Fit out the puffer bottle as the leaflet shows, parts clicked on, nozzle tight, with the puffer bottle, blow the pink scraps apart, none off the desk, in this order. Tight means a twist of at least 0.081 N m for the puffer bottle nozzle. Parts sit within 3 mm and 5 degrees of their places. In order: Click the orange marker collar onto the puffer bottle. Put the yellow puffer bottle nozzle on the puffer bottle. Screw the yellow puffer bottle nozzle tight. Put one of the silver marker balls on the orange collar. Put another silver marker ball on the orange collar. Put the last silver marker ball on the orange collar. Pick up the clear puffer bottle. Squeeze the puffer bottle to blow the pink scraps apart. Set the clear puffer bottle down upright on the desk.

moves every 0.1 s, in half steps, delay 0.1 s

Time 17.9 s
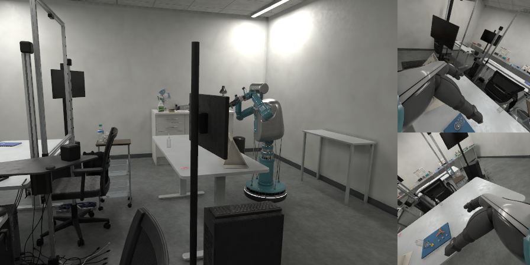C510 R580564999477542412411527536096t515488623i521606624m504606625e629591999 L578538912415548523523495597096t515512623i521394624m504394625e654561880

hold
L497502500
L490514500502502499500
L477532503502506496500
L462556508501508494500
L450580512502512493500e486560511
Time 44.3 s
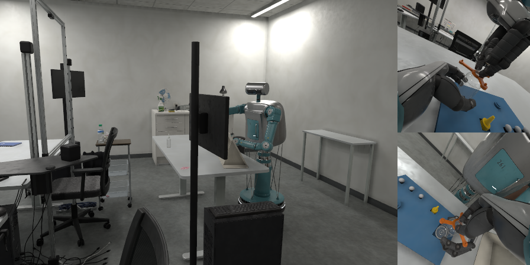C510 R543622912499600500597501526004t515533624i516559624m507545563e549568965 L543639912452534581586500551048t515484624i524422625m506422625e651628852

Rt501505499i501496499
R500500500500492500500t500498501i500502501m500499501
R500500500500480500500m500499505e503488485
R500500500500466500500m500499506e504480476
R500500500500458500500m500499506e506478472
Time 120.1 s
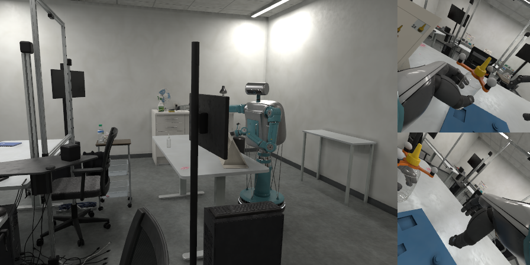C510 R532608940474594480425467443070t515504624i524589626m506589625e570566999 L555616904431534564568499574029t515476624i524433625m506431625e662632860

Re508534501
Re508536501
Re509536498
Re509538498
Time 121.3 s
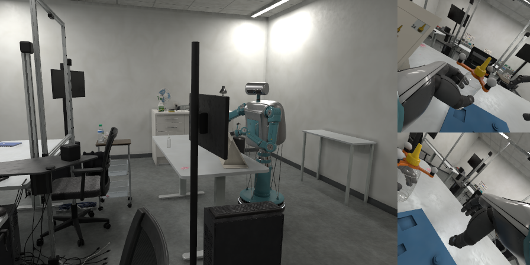C510 R532608940474594479425467443070t515504624i524589626m506589625e579596999 L555616904431534564568499574029t515476624i524433625m506431625e662632860

Re529578453
Re531578443
R500500500e532576435
Re534570428
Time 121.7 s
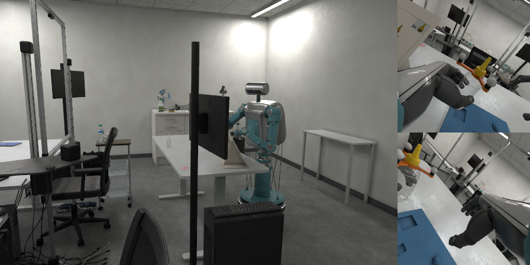C510 R532608940474594479425467443070t515504624i524589626m506589625e585612999 L555616904431534564568499574029t515476624i524433625m506431625e662632860

Re535564420
Re533554421
Re519532448
hold
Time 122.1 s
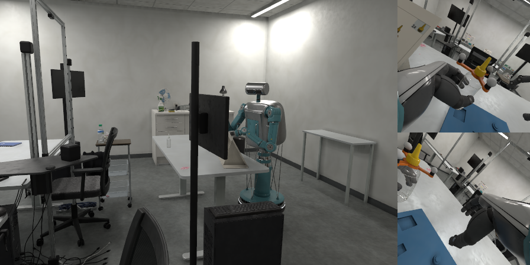C510 R532608940474594479425466443070t515504624i524589626m506589625e591622999 L555616904431534564568499574029t515476624i524433625m506431625e662632860

hold
hold
hold
B496502503
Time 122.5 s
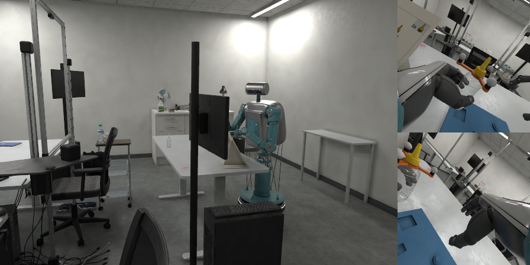C510 R532608940474594480425467443070t515504624i524589626m506589625e591623999 L555616904431534564568499574029t515476624i524433625m506431625e662632860

B487505509
R503498500 L504498499 B477509517
B467513525
B458516532
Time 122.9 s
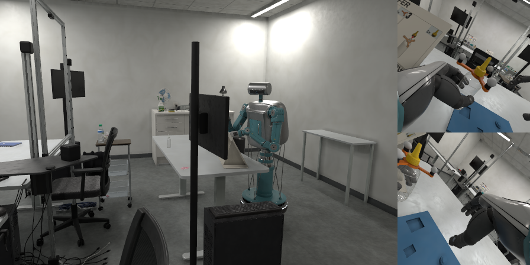C510 R541608934475594478428467439070t515504624i524589626m506589625e597622999 L566616898428534561564499577029t515476624i524433625m506431625e676632860

B450518537
B444520541
B441521544
B440522545
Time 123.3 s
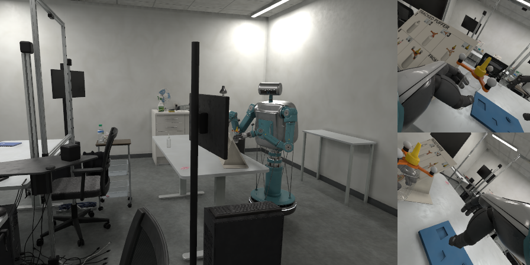C510 R568608920477594475436467431070t515504624i524589626m506589625e615622995 L597616888421534551554499584029t515476624i524433625m506431625e710632863

B440522545
B441521544
B445520542
B451518537
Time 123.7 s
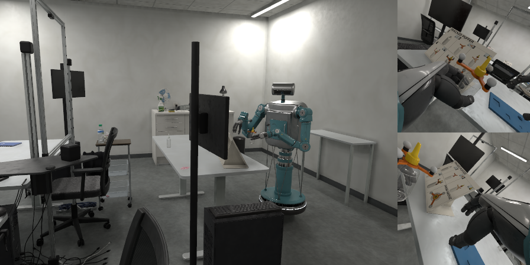C510 R599608909481594473446467423070t515504624i524589626m506589625e635622989 L632616881415534540542499591029t515476624i524433625m506431625e747632872

B458516531
B467513525
B476509518
B487505511
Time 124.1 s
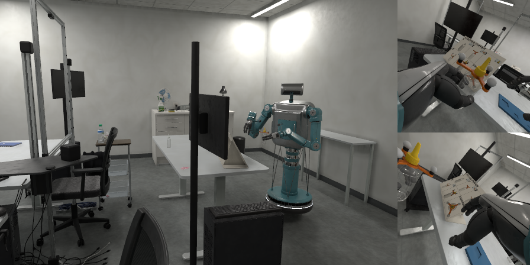C510 R618608905483594471453467419070t515504624i524589626m506589625e648622987 L653616879412534533535499594029t515476624i524433625m506431625e769632879

hold
B501502499
B503505498
B504508499
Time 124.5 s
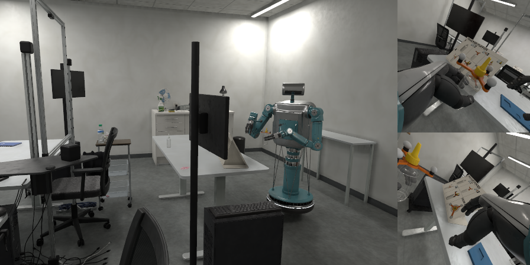C510 R619608904483594471453467418070t515504624i524589626m506589625e649622986 L654616879412534533534499594029t515476624i524433625m506431625e770632879

B506511498
B507515497
B509518497
B510520497
